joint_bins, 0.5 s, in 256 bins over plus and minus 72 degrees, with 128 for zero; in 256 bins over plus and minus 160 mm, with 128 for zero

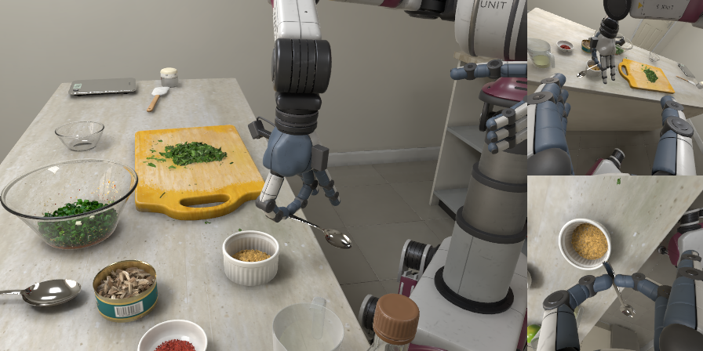R joints 101 28 59 70 107 70 47, 624 -235 96, 0 -3 -100, -98 18 -1, 2, tips 0 -13 129, 23 91 139, 0 7 130, -23 91 139. L joints 124 36 49 138 -7 28 47, 438 -31 273, 46 -80 -39, -75 -58 32, 126, tips 0 76 145, 23 -74 147, 0 -74 147, -23 -74 147. Torso joints 302. Camera 1158 76 473, -74 -50 -45, -57 82 2

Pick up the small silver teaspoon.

126 125 131 122 126 129 90 0 128 128 128 128 128 128 128 128 128 128 128 128 128 128 128 128 128 128 128 255 128 128 128 128 128 128 128 128 128 128 128 128 128
